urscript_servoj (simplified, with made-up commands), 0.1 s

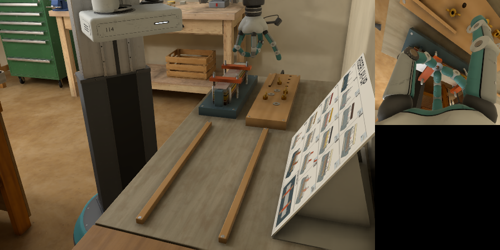R joints -66 34 112 -1 34 133, 260 450 109, 1 1 -100, 40 -92 0, 17, tips 0 -16 133, 93 -30 143, 10 13 133, -10 13 133, -101 -33 139. Torso joints 815. Camera 1382 -328 491, -82 37 -44, 43 90 -5
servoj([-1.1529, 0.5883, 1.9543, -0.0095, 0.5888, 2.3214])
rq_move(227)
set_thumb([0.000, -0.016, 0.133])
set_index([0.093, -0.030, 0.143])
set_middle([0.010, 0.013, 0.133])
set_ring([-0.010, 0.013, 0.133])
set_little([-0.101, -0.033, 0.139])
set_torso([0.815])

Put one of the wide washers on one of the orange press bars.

servoj([-1.1575, 0.5756, 2.0032, -0.0102, 0.5624, 2.3159])
rq_move(252)
set_thumb([0.000, -0.013, 0.130])
set_index([0.094, -0.030, 0.143])
set_middle([0.008, 0.011, 0.131])
set_ring([-0.008, 0.011, 0.131])
set_little([-0.102, -0.033, 0.139])
